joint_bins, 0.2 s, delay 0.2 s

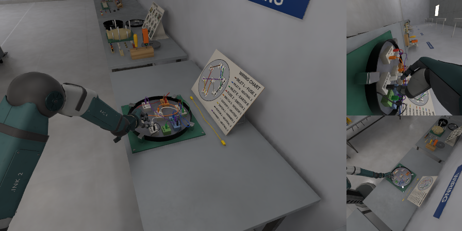R joints 31 45 103 -30 -44, 635 -361 103, 22 -62 -75, 97 7 23, 7, tips 14 33 123, 18 66 126, 6 44 65. Torso joints 625. Base. Camera -104 -353 766, 75 -13 -65, -17 -99 0

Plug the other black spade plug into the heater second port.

132 148 78 169 113 24 128 127 128 128 128 128 128 128 129 128 128 128 128
